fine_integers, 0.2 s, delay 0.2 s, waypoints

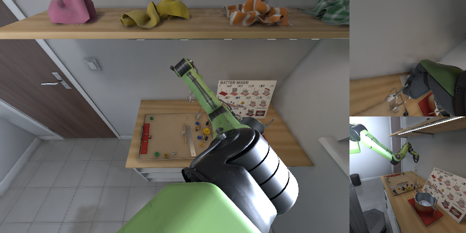R 483 -529 294, 0 -7 -100, 4 -100 7, 0, tips 16 39 124, 16 57 125, 6 45 66, -10 42 59. Base. Head -41 53. Camera 106 -49 776, 46 -40 -80, -65 -76 0
48308,-52888,29399,30700,646,-31,0,1553,3875,12385,1606,5670,12524,644,4462,6623,-996,4211,5872,0,0,0,-7128,9192

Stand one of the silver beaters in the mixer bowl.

48455,-53938,31502,30572,722,-15,99,1551,4210,12291,1623,5282,12429,644,4372,6655,-1045,4155,5927,-1,0,-1,-7114,9193
